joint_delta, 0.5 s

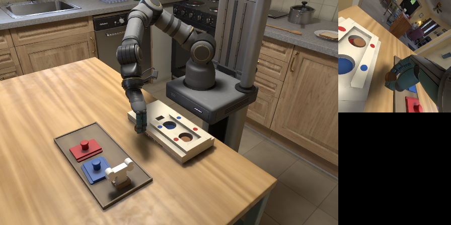R joints -129 -56 -97 105 -44 39 -23, 489 164 71, 2 2 -100, 45 89 2, 26, tips 13 20 105, 18 57 105, 4 58 106. Torso joints 541. Base. Camera 846 709 565, -54 -63 -56, -77 64 2

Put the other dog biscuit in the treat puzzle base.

R670597630753499397623485t501514496i500493498m500495498 B500500500
